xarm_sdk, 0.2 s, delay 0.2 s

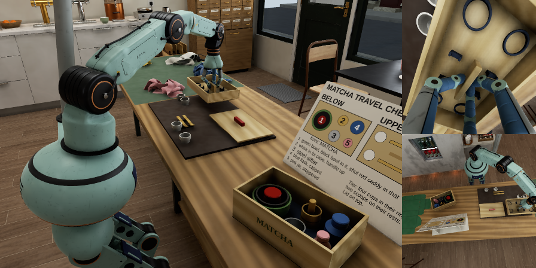R 542 393 101, -2 0 -100, 100 -2 -2, 5, tips 0 -16 145, 5 6 142, -5 6 142. Base. Camera -55 -878 583, 34 82 -47, 92 -39 -2
arm.set_servo_cartesian([541.7, 393.0, 100.9, -178.8, 0.0, 88.8])
arm.set_gripper_position(31)
arm.move_thumb(0.0, -15.6, 144.9)
arm.move_index(4.8, 6.3, 141.9)
arm.move_middle(-5.4, 6.2, 142.2)
base.move(0.0, 0.0, 0.0)

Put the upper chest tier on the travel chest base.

arm.set_servo_cartesian([540.3, 388.1, 105.5, -178.8, 0.0, 89.0])
arm.set_gripper_position(144)
arm.move_thumb(0.0, 12.8, 126.4)
arm.move_index(-20.7, -12.0, 117.7)
arm.move_middle(20.6, -11.7, 117.0)
